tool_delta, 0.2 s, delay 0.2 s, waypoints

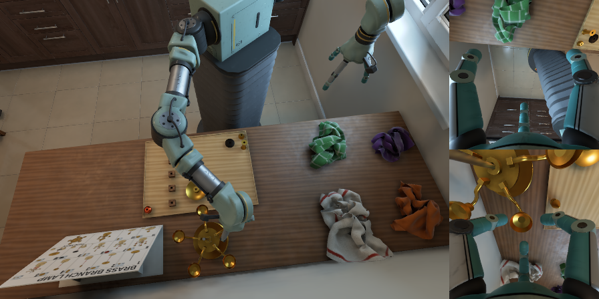R 8 815 70, -3 100 -6, 45 6 89, 61, tips 0 -38 140, 33 19 140, -33 19 140. L 401 614 552, 0 100 0, -75 0 -66, 142, tips 0 82 147, 71 -41 147, -71 -41 147. Base. Camera 1010, -2 92 39, 100 2 0

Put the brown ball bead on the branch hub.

R585511469498486524499t500500500i500499500m500500500 L500500499500500500500 B501500500
